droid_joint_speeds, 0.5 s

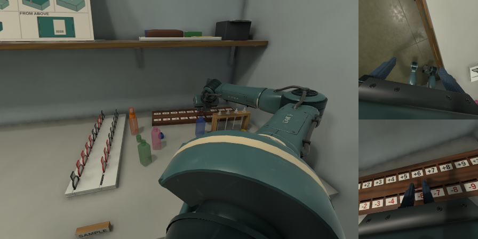R joints 82 117 -89 87 -111 48 39, 247 -801 60, 35 -57 -74, -85 -52 -1, 19. L joints 129 25 -113 69 124 -98 39, 520 169 247, 0 0 -100, 0 -100 0, 110. Torso joints 251. Base. Head -67 29. Camera 65 -83 405, 34 -80 -49, -92 -39 0

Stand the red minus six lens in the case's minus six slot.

[0.00, 0.00, 0.00, 0.00, 0.00, 0.00, 0.00, 0.69, 0.00, 0.00, 0.00, 0.00, 0.00, 0.00, 0.00, 0.00, 0.000, 0.000, 0.000, 0.000, 0.00, 0.00]
